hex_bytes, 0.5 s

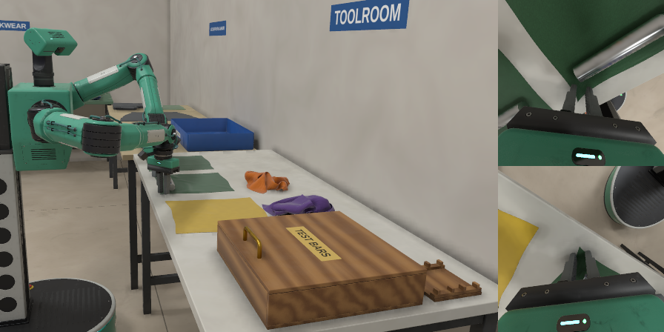R -290 515 1655, 0 100 1, -87 0 50, 18. L -358 515 1882, 0 100 0, -43 0 -90, 18. Base. Camera 1378, 1 24 97, 100 -4 0

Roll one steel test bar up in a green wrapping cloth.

7FC7FF80480580E7FFEF57F67FD800800800800EE4800800800
